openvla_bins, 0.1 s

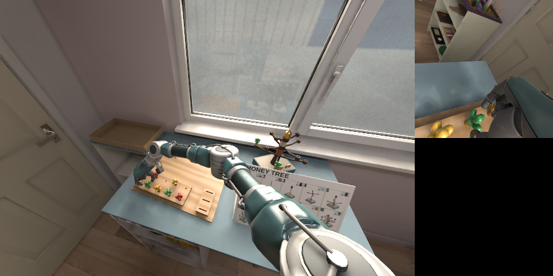R -314 228 716, -3 75 66, -92 24 -31, 22, tips 15 21 125, 15 73 125, 7 43 74, -10 40 66, -22 39 59. Base. Head -30 40. Camera 1615, 0 -76 -64

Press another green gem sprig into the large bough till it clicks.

128 131 130 128 128 128 42 128 129 128 128 127 128 128 128 128 128 128 128 128 128 128 128 128 128 128 128
